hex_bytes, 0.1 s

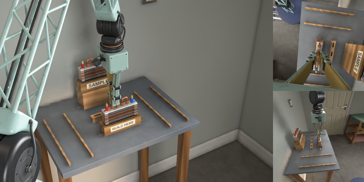R -100 844 1268, 0 100 1, -49 -1 87, 7. Base. Camera 1795, -1 53 85, 100 1 0

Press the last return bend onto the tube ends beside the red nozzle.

8017FF7BF800800800FF9800800800
